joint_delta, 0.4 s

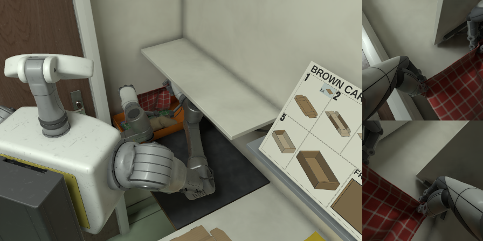R joints 34 14 -22 70 -53 22 82, 773 0 217, 60 65 -47, 32 34 88, 0, tips 17 41 135, 26 54 136, 6 52 136, -11 51 131. L joints 28 5 -45 97 -66 -100 70, 628 124 216, 58 51 -64, -48 -42 -77, 0, tips 17 -42 135, 25 -53 135, 7 -53 136, -11 -51 132. Torso joints 737. Base. Camera -462 -523 1108, 72 27 -64, 34 -94 -1

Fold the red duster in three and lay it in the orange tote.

R498511495498492511513500t502518494i497489495m499494497r500500500 L500498492498506491506500t502484494i498509497m499506497r500500500 T499
